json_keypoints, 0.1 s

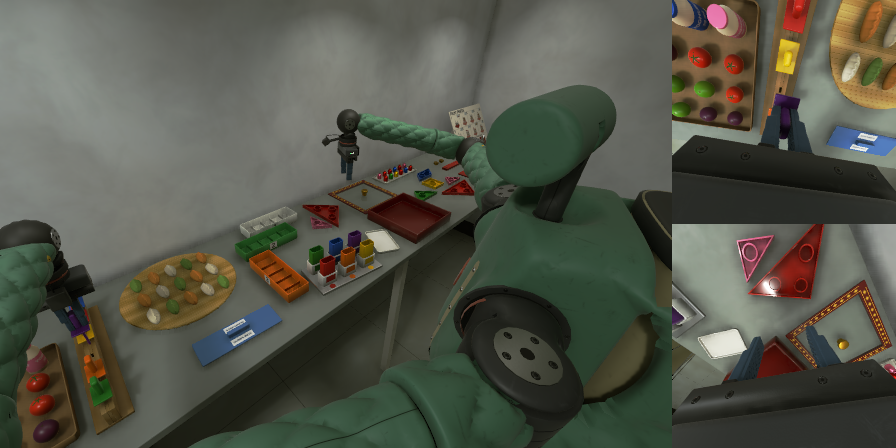R 662 -538 1002, 0 0 -100, 68 -73 0, 60. L 878 383 961, 0 0 -100, -38 -92 0, 11. Base. Camera 180 552 1515, 37 -76 -54, -90 -44 2
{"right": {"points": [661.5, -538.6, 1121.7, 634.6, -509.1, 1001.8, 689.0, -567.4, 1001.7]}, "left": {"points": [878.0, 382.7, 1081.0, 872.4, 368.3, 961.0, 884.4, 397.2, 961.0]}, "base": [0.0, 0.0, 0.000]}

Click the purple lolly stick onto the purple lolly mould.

{"right": {"points": [661.7, -539.0, 1121.5, 634.6, -509.3, 1001.6, 689.0, -567.6, 1001.4]}, "left": {"points": [857.3, 341.5, 1114.9, 851.6, 329.9, 994.9, 863.9, 353.3, 995.0]}, "base": [0.0, -0.1, 0.000]}
